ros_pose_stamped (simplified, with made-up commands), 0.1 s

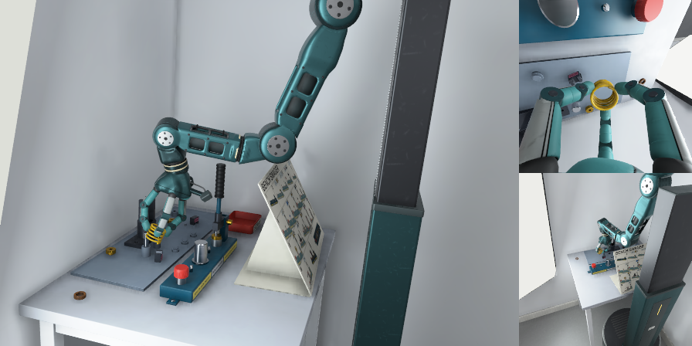R 443 139 113, 19 34 -92, 49 78 39, 38, tips 0 -28 152, 22 12 152, -24 14 152. Base. Camera -53 1152 563, 23 -94 -25, -96 -25 8
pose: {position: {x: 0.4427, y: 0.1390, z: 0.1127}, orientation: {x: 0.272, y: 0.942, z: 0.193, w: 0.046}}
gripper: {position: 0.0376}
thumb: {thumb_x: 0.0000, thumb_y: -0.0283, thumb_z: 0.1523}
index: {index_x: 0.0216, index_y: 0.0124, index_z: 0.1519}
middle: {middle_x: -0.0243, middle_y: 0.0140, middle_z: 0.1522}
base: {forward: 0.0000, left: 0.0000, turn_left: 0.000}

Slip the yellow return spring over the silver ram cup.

pose: {position: {x: 0.4201, y: 0.1298, z: 0.1178}, orientation: {x: 0.128, y: 0.980, z: 0.153, w: 0.025}}
gripper: {position: 0.0227}
thumb: {thumb_x: 0.0000, thumb_y: -0.0161, thumb_z: 0.1476}
index: {index_x: 0.0103, index_y: 0.0076, index_z: 0.1476}
middle: {middle_x: -0.0081, middle_y: 0.0082, middle_z: 0.1459}
